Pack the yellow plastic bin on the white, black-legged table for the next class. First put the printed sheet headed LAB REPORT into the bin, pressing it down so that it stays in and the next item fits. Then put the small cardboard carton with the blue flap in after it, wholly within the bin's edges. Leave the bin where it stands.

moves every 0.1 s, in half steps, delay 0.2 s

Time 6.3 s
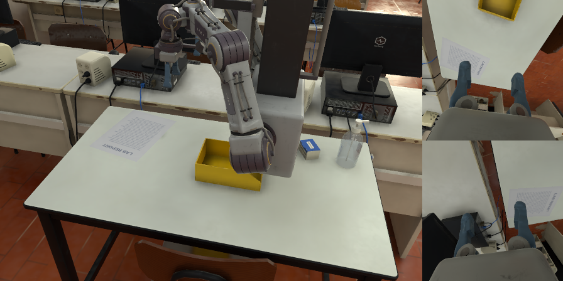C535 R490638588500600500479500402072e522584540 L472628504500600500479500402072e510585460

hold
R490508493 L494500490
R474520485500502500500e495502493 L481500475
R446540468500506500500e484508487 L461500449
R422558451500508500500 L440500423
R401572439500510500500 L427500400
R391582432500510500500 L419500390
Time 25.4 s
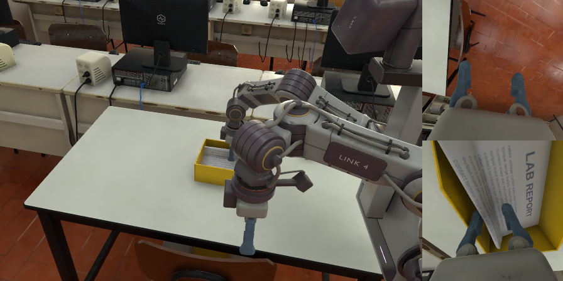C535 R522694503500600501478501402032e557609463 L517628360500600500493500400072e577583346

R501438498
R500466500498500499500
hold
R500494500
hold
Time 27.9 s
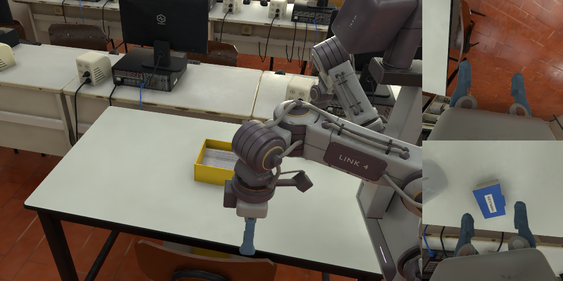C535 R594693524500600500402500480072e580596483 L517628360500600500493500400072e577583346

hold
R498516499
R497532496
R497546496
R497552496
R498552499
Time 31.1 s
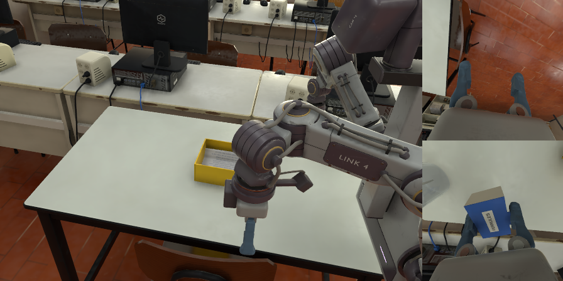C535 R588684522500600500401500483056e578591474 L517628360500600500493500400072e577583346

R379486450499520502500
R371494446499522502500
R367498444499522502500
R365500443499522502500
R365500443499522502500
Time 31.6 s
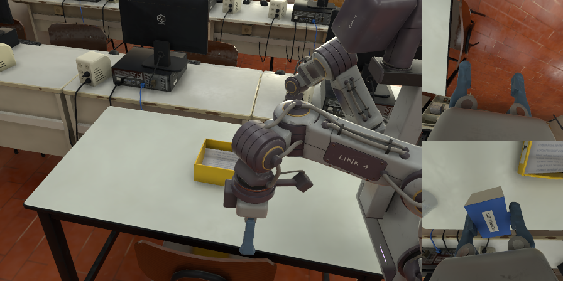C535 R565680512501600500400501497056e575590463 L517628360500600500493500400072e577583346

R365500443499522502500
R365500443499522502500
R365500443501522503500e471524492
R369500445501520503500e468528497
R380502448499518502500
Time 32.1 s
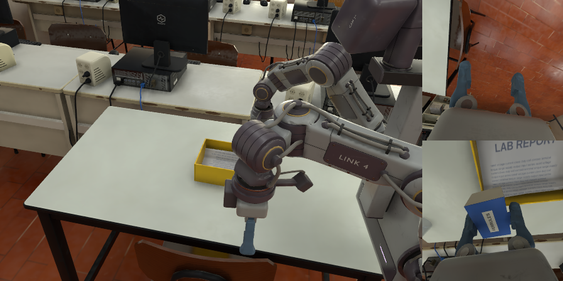C535 R538680501501600500401501512056e570593459 L517628360500600500493500400072e577583346

R398508458499516502500
R424514468499514502500
R450518479
R474518489
R488514496
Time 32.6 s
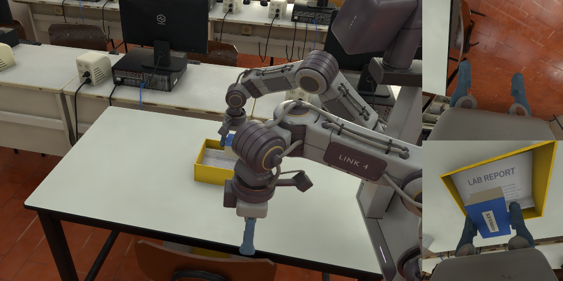C535 R519682493501600500403501523056e564598460 L517628360500600500493500400072e577583346

hold
hold
hold
hold
R500512500
R500526500
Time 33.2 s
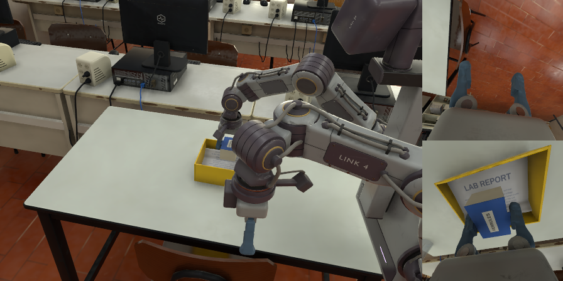C535 R518684493500600500403500523056e563599461 L517628360500600500493500400072e577583346

R499548502
R501566503
R501576503
R501580503
R502568501501500503500
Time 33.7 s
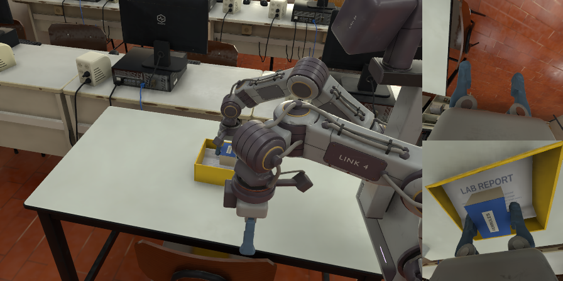C535 R518693493501600500403501523056e560604462 L517628360500600500493500400072e577583346

R502554501
R502538501
R500526500
R500516500
hold
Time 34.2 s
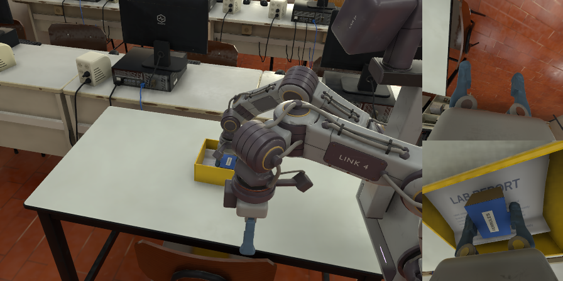C535 R518704493500600500403500523056e556610463 L517628360500600500493500400072e577583346

hold
hold
R500500500500500500516
hold
hold
hold
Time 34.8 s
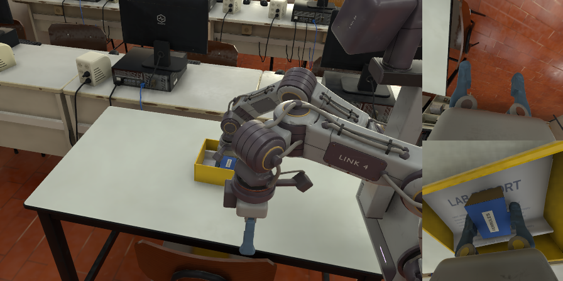C535 R518705493499600500403499523059e556610463 L517628360500600500493500400072e577583346

hold
hold
R500498500
R500482500
R500462500
R500440500
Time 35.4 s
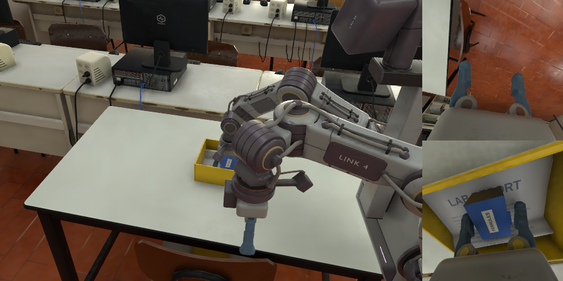C535 R518705493499600500403499523072e556610463 L517628360500600500493500400072e577583346

R500420500e525460486
R500400500
R500384500
R500374500
R499374502
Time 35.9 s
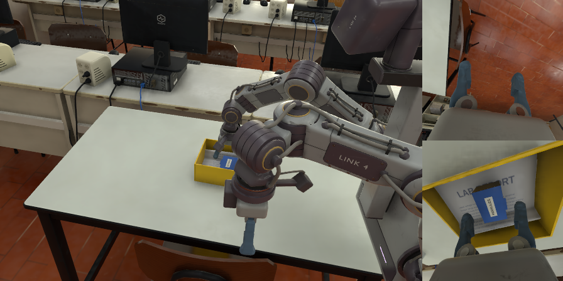C535 R518691493499600500403499523072e562601461 L517628360500600500493500400072e577583346

R500390500
R502414501
R500446500
hold
hold
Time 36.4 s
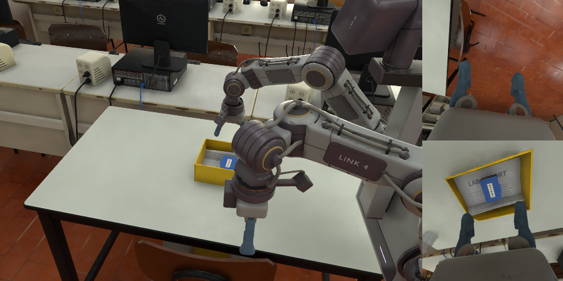C535 R518669493499600500403499523072e570593460 L517628360500600500493500400072e577583346

hold
hold
hold
hold
hold
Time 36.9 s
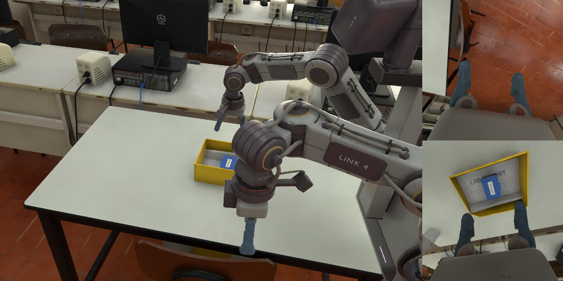C535 R518667493499600500403499523072e570593460 L517628360500600500493500400072e577583346

hold
hold
hold
hold
hold
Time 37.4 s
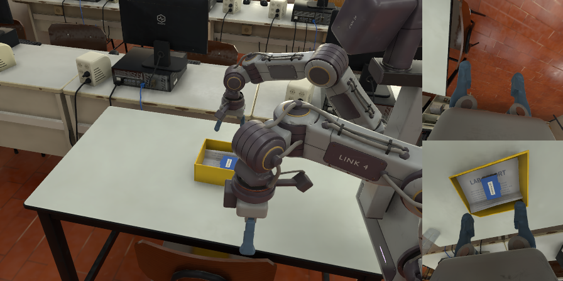C535 R518667493499600500403499523072e570593460 L517628360500600500493500400072e577583346

done
